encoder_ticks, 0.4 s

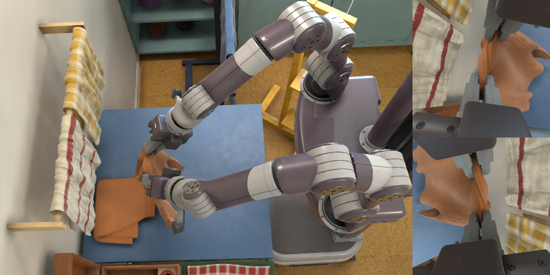R joints -28 12 20 84 -19 29 -57, 553 32 1168, 60 14 -79, 78 11 62, 8. L joints 4 -10 54 73 56 36 -136, 560 115 1157, 60 -45 -67, -77 -11 -62, 11. Torso joints 732. Base. Camera 384 487 2246, 2 -40 -91, -100 5 -5
1731,2179,2274,2999,1831,2378,1394,8,2092,1940,2662,2879,2685,2456,495,11,732,0,0,2048

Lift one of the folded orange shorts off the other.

1677,2151,2318,2951,1788,2495,1447,6,2142,1953,2585,2991,2756,2527,424,9,732,0,0,2048
